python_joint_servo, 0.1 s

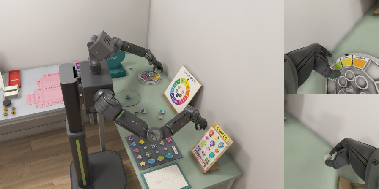R joints 53 33 -46 73 38 -66 27, 669 -245 64, -1 0 -100, 100 0 -1, 9, tips 14 23 104, 13 52 105, 5 38 53, -8 36 47, -19 35 43. L joints 88 59 -115 65 102 -28 -1, 616 457 47, 0 0 -100, -100 6 0, 34, tips 13 -7 104, 13 -71 105, 6 -36 62, -8 -34 55, -18 -33 50. Torso joints 724. Base. Camera -49 -1219 1265, 24 74 -64, 96 -27 5
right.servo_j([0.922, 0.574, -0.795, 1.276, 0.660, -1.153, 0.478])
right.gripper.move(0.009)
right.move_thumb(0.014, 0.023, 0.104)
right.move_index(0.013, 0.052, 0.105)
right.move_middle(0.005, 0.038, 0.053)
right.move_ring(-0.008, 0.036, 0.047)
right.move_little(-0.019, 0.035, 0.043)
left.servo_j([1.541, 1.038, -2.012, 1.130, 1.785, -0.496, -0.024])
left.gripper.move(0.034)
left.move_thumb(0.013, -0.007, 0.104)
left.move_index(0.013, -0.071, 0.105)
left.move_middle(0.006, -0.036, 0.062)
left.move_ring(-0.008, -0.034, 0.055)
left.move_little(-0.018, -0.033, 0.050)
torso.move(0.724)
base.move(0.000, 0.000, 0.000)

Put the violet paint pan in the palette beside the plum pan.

right.gripper.move(0.000)
right.move_thumb(0.015, 0.035, 0.101)
right.move_index(0.015, 0.041, 0.102)
right.move_little(-0.018, 0.034, 0.043)
left.servo_j([1.567, 1.119, -1.900, 1.238, 1.903, -0.632, -0.352])
left.move_index(0.013, -0.072, 0.105)
left.move_middle(0.006, -0.036, 0.061)
left.move_ring(-0.008, -0.034, 0.054)
